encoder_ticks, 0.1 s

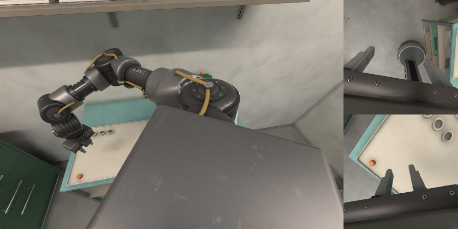R joints 80 28 -100 91 -71 -19 155, 564 -209 146, 18 -1 -98, -6 -100 0, 36. L joints 125 38 -126 101 -73 24 148, 529 332 391, 0 0 -100, 0 -100 0, 110. Torso joints 928. Base. Head -70 51. Camera 76 -71 758, 22 -59 -78, -94 -34 0
2960,2363,914,3086,1236,1836,3816,36,3475,2479,616,3197,1223,2326,3734,110,928,0,0,2048,1252,2627

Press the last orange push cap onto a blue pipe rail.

2940,2268,914,2988,1244,1841,3787,36,3475,2480,615,3196,1223,2326,3732,110,928,0,0,2048,1253,2627
